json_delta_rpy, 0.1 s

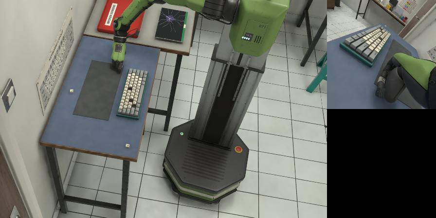R 12 -569 0, 0 1 -100, 99 15 0, 5, tips 18 32 107, 18 60 109, 7 44 70, -10 40 62. Base. Camera 1375 -138 1517, -61 -8 -79, -26 96 10

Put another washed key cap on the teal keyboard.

{"arm": {"grip": 0.00, "middle": {"middle_x": 0.0, "middle_y": 0.0, "middle_z": -1.4}, "ring": {"ring_x": 0.0, "ring_y": 0.0, "ring_z": -1.6}}}
